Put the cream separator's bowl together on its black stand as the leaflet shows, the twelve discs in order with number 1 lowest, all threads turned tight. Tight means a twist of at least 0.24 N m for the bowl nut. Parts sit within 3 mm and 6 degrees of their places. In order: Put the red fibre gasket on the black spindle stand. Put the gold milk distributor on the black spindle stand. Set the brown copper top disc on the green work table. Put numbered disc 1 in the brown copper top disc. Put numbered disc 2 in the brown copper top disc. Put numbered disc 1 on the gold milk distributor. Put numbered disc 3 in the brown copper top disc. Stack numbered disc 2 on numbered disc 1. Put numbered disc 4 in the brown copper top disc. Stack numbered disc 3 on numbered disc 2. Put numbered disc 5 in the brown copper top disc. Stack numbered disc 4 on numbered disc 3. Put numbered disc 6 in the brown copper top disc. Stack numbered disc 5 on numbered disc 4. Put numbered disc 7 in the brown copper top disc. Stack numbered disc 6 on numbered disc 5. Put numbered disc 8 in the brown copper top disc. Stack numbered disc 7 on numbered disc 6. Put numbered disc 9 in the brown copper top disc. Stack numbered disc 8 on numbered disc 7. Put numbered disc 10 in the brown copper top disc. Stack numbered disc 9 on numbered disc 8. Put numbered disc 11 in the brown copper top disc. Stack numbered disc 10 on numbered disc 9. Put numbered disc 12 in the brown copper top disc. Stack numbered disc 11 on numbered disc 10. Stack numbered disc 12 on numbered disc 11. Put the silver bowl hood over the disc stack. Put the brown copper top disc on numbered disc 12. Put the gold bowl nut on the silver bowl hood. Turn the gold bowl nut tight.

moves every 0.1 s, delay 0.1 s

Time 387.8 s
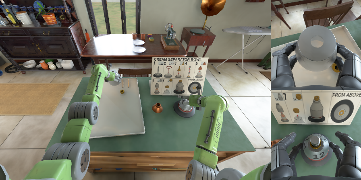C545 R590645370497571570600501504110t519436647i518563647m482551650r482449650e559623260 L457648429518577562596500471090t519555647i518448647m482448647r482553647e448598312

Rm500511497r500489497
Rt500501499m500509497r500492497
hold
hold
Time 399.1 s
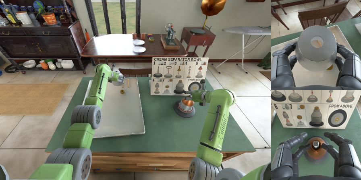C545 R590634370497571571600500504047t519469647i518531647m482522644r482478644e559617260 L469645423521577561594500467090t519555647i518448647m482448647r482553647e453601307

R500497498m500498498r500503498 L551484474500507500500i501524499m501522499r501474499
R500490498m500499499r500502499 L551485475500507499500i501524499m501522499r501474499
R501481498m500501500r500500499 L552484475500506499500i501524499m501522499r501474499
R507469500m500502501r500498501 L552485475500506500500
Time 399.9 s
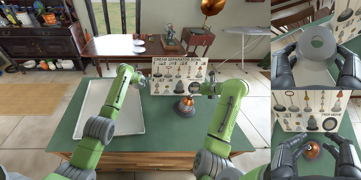C545 R604621372502571571600501497048t519468646i518532647m482530646r482471646e565610268 L514633402532576556587500450090t518555647i518448647m482448647r482553647e468602296

R546511508500509499500m500503501r500496501 L551485475500506500500
R546516507501509499500 L551484475500507500500
R545516507501508499500 L550483475500507500500
R544516507501508499500 L549484475499506499500
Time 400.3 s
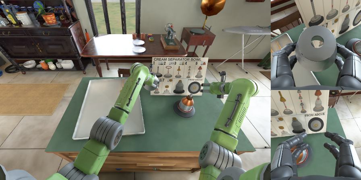C545 R621626376509571570599501487048t519468646i518532647m482532647r482468646e572609273 L533628394536576554582501443090t518555647i518448647m482448647r482553647e476600293

R539515507500508499500 L549485475499506499500
R527516504500506499500 L550485475500507500500
R513515501 L550485475500507500500
R504510499 L549484475500506499500
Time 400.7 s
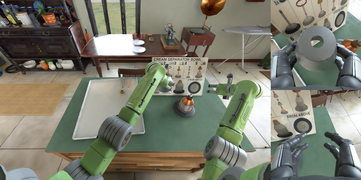C545 R633633378514571569598500480048t519468646i518532647m482532647r482468647e577609276 L554623384541577550577501436090t518555647i518448647m482448647r482553647e485595291

L549483475500506499500
L549484475500506500500
L549484475500506500500
L546490477500507499500
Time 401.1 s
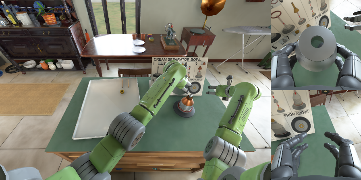C545 R634634378515571569598500479048t519468646i518532647m482532647r482468647e577610276 L575617374544577546572500430090t518555647i518448647m482448647r482553647e495588290

L541498479501507499500
L530513484
L518526489
L507536494
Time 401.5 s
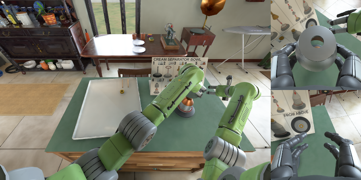C545 R633634378515571569598500479048t519468646i518532647m482532647r482468647e576610277 L589624367547577544567501426090t518555647i518448647m482448647r482553647e502587289

L501538497
L498540499
L497539499
L498532499
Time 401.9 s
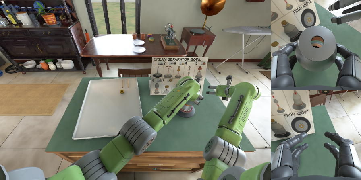C545 R633634378515571569598500479048t519468646i518532647m482532647r482468647e577610276 L589638367547577543567500426090t518555647i518448647m482448647r482553647e502594288

L498525498
L498513498
hold
Re503511504 Le502503503
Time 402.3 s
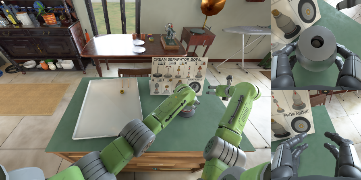C545 R633634378515571569598500479048t519468646i518532647m482532647r482468647e577610276 L589646367548576544567500426090t518555647i518448647m482448647r482553647e501597288

hold
hold
hold
hold
hold
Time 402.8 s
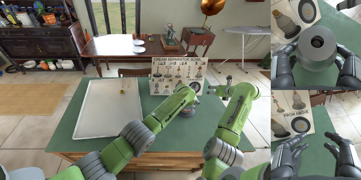C545 R633634378515571569598500479048t519468646i518532647m482532647r482468647e577612277 L589646367548576544567500426090t518555647i518448647m482448647r482553647e501598288

hold
R498499498
L497497498
hold
R498498499
hold
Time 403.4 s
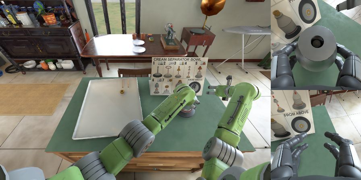C545 R633634378515571569598500479048t519468646i518532647m482532647r482468647e577612277 L589645367548576544567500426090t518555647i518448647m482448647r482553647e501598288

hold
L499503499498500501500
L498507499497500502500
L498510499
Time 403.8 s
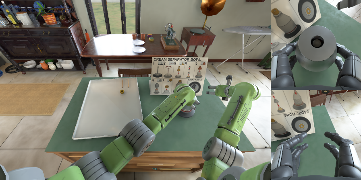C545 R633634378515571569598500479048t519468646i518532647m482532647r482468647e577612277 L589647367547578542567500426090t518555647i518448647m482448647r482553647e502597289

L498511498
L498511498
L498509498
L498505498
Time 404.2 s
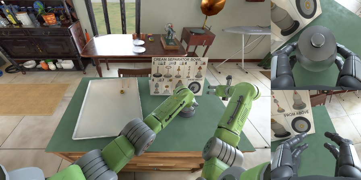C545 R633634378515571569598500479048t519468646i518532647m482532647r482468647e577612277 L588653367546578542567500426090t518555647i518448647m482448647r482553647e502598289

hold
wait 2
Rt500494500i500506500m500506500r500494500 L499501498t500494500i500512500m500511500r500487500
Lt500500501i500500501m500500501r500500501
Lt500501500i500499500m500499500r500501500
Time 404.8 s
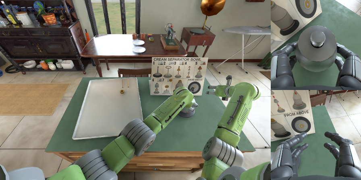C545 R633634378515571569598500479053t519465647i518534647m482534647r482466647e577612277 L589653367546578542567500426091t518555647i518448647m482448647r482553647e502599289

Lt500502500i500499500m500499500r500502500
Lt500502500i500499500m500499500r500502500
Rr500499500 Lt500502500i500498500m500498500r500503500
Lt500508500i500491500m500491500r500508500
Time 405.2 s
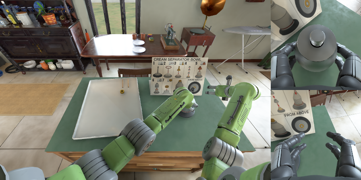C545 R633634378515571569598500479059t519462646i518537647m482537647r482463646e577612277 L589653367546578542567500426097t518558647i518445647m482445647r482556647e502599289

L498498499t500508500i500489500m500489500r500510500
Lt500506499
Lr500504499
hold
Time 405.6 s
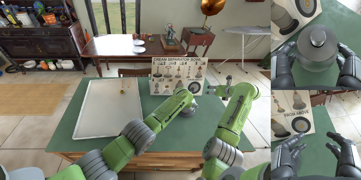C545 R633634378515571569598500479059t519462646i518537647m482537647r482462646e577612277 L589653367546578542567500426115t518566647i518435647m482435647r482565647e502599289

Lt501500500
hold
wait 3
R498493499 L499494499
R497484499 L499484499
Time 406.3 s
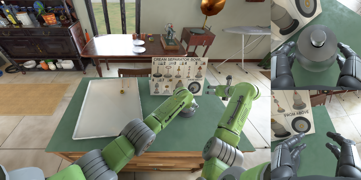C545 R633634378515571569598500479059t519462646i518537647m482537647r482462646e577612277 L589653367546578542567500426116t519566647i518434647m482434647r482566646e502598289

R487477501 L496471498
R471477504500498500500 L490459496
R456485508500497500500 L480454494e489497496
R447497510500496500500 L468457493
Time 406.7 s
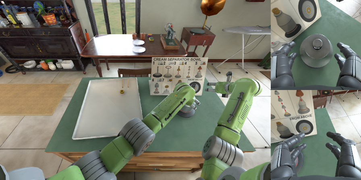C545 R625626379514571569598500481059t519462646i518538647m482537647r482462646e573610278 L586640367546578542567500426116t519566647i518434647m482434647r482566646e499597287

R443507510500496500500 L458469491500497501500
R443510510500496500500 L452482489500491501500
R444511511500496500500 L449495487499487500500
R445510511500496500500 L447503487499487500500
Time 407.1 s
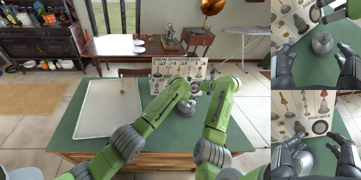C545 R603629384510571570599499486059t519462646i518538647m482537647r482462646e564614276 L570630363543578546573500431116t519566647i518434647m482434647r482566646e488602280

R444510511501496501500 L446507487499489501500
R444511510500496501500 L445508488500491501500
R444510510500496500500 L444508488500491501500
R444510510500496500500 L445508487499491501500
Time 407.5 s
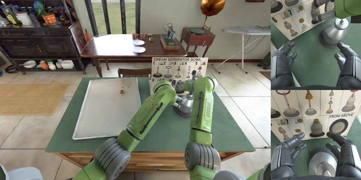C545 R580634390506571570600500491059t519462646i518538647m482537647r482462646e557616275 L548632359536578551582500443116t519566647i518434647m482434647r482566646e475610271

R444510510501496500500 L445508487499491501500
R444511510500496500500 L445509488499491501500
R445510511500496500500 L445509487500491501500
R445509511501496500500 L445508487500491500500
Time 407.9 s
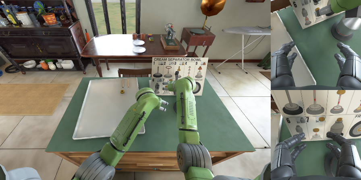C545 R558638394503571570600500496059t519462646i518538647m482537647r482462646e551617277 L526635354529578555588499453116t519566647i518434647m482434647r482566646e463614260

R444511510501496500500 L445508487500491500500
R444510510500496500500 L445508487499491501500
R445511510500496501500 L445509487499491501500
R445510510500496501500 L445509488500490501500
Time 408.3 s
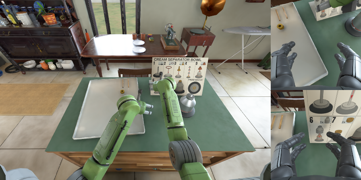C545 R535643400499571571600499502059t519462646i518538647m482537647r482462646e544617281 L504638350523578558593499464116t519566647i518434647m482434647r482566646e454617248

R445511510500496500500 L445509488500490501500
R445510510501496500500 L446508487500491501500
R445510510501496500500 L447508487499491501500
R445510510501496501500 L447508487499490501500
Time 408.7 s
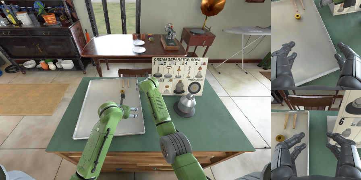C545 R512647404495571571600500507059t519462646i518538647m482537647r482462646e535615288 L481642345515578561597499476116t519566647i518434647m482434647r482566646e449618236

R445510511500496501500 L457510490500492500500
R446511511500496500500 L472514493500495500500
R446510511501496500500 L486513496
R447510510501496500500 L494507498500499501500
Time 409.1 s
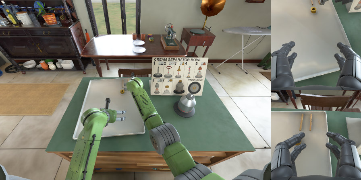C545 R489652409492571570599499512059t519462646i518538647m482537647r482462646e525609296 L466646342510578561599499485116t519566647i518434647m482434647r482566646e449618230

R457510508500497501500 L499501499
R472513504500498501500
R488512501
R497506500
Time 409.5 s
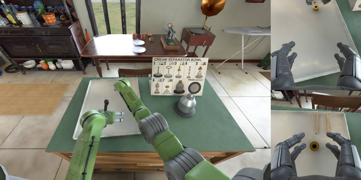C545 R474658412489571570599500515059t519462646i518538647m482537647r482462646e517605301 L465647342509578561599499486116t519566647i518434647m482434647r482566646e449619229

hold
hold
hold
hold
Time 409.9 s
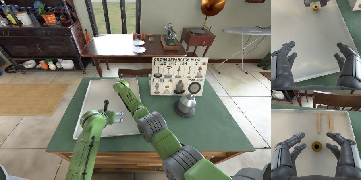C545 R473658413489571570599500516059t519462646i518538647m482537647r482462646e517605301 L465647342509578561599500486116t519566647i518434647m482434647r482566646e449619229

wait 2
R502499499 L502500499
R503500499 L503500499
R503500499
hold
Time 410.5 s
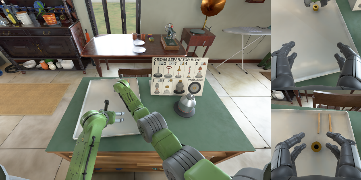C545 R474659413489571570599500516059t519462646i518538647m482537647r482462646e517605301 L466647342509578561599500486116t519566647i518434647m482434647r482566646e449619229

hold
R501504498t500501500i500499500m500499500r500501500
R502509498t500507500i500493500m500493500r500507500
R502512498500499500500t500512500i500488500m500488500r500512500
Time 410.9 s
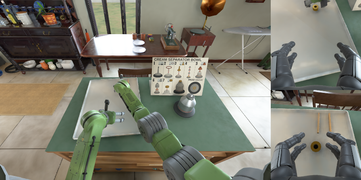C545 R474661413489571570599500516056t519464647i518536647m482536647r482464647e517606301 L466647342509578561599500486116t519566647i518434647m482434647r482566646e449619229

R502510498t500512500i500488500m500488500r500512500
R501507498
Rt500505499i500492498m500492498r500507498
R501499499t500511497i500484495m500484495r500516495
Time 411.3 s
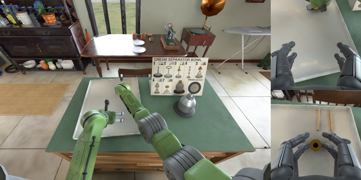C545 R474664412488571570599500517031t519476646i518524646m482524646r482475646e518607301 L466647342509578561599500486116t519566647i518434647m482434647r482566646e449619229

Rt500516494i500476491m500476491r500524491
Rt500514495i500480492m500476491r500524491
Rt500506498i500491497m500479493r500522493
Rt500489505i500517507m500499501r500503501
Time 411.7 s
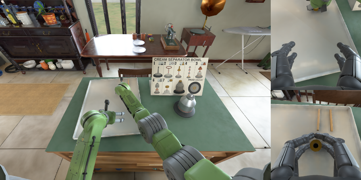C545 R474664412488571570599500517000t519491642i518504639m482522646r482477646e518607301 L466647342509578561599500486116t519566647i518434647m482434647r482566646e449619229

R501497499
R502489498m500497501r500504501
R505479497r500505500
R517470494m500495499r500506499
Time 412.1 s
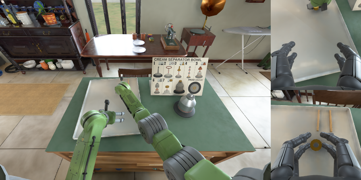C545 R475658412488570570599500517025t519480646i518521646m482524648r482476648e519607300 L466647342509578561599499486116t519566647i518434647m482434647r482566646e449619229

R530468489m500494499
R543472484m500494498r500506498
R550479482m500493498r500507498
R553484482
